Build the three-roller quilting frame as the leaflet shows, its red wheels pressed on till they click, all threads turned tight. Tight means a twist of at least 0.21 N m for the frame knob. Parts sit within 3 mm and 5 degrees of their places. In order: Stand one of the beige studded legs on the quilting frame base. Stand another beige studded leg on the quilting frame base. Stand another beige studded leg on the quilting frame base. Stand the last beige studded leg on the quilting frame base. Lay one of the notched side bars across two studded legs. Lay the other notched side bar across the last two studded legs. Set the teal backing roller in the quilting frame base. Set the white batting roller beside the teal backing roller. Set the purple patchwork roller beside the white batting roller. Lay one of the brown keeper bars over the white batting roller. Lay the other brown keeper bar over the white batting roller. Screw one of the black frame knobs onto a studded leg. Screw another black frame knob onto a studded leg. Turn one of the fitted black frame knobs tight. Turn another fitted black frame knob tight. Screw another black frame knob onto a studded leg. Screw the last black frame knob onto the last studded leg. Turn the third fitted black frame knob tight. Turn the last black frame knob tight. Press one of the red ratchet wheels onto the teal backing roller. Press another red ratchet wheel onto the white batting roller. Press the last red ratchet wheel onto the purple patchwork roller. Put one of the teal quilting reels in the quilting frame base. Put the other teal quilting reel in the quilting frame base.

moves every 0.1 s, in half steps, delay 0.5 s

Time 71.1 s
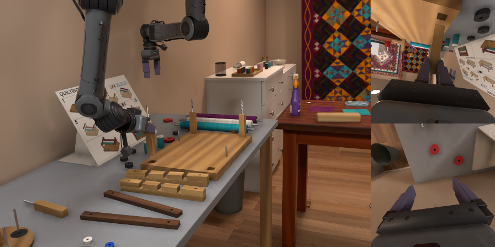C515 R455561705500600500457500410094e509505632 L465583534539541582409501542021e455480456

hold
hold
hold
L498500499
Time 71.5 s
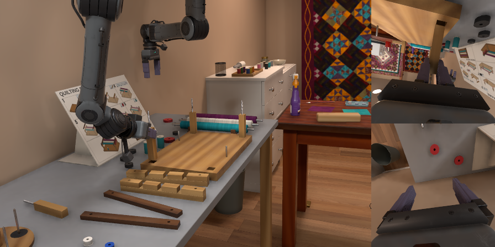C515 R455561705500600500457500410094e509505632 L465587534539541582409501542021e453484460

L497502501501500503500
L499506502
L499510502
L499510502
L500510500
L500510500
L500510500
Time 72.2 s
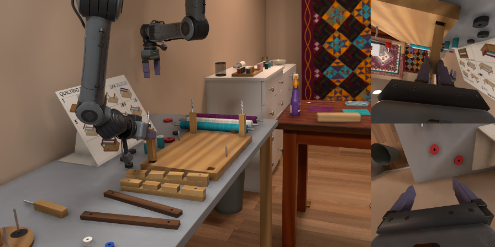C515 R455561705500600500457500410094e508505632 L465587535539541582409500543021e453484460

L500512500
L500512500
L500510500
L500510500
